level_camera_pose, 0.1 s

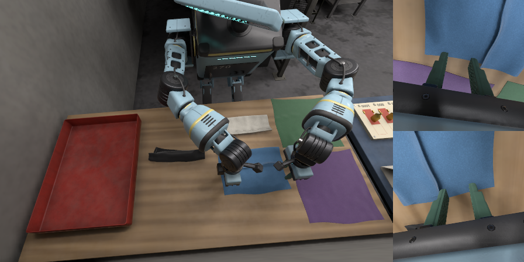R 91 712 212, -1 100 0, 8 0 -100, 34. L 319 711 228, -1 100 -1, -8 1 100, 34. Base. Camera 1597, -3 86 51, 100 4 0
R523678303499600500508500400034 L580678307499600499492501600034 B500500500

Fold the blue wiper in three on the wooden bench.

L580677307500600499492501600034
